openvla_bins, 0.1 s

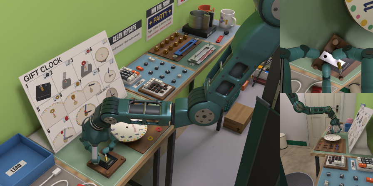R -141 216 1132, 0 81 59, 84 31 -43, 30, tips 0 -24 137, 19 11 135, -20 11 135. Base. Camera 852, 0 -81 -59

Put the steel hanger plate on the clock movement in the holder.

128 128 128 128 128 128 60 128 128 128 129 128 128 128 128 128 128 128 128
